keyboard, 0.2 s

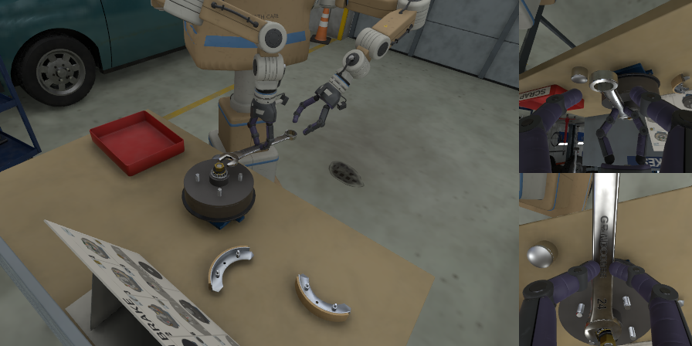R 50 576 800, 0 100 0, 61 0 -79, 9, tips 0 -14 144, 0 12 145. L 179 556 890, -58 77 -24, 40 1 -92, 51, tips 0 34 146, 0 -33 147. Base. Camera 744, 5 65 76, 100 -8 0

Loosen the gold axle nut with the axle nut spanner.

R> x9 L> a16 f19 s7
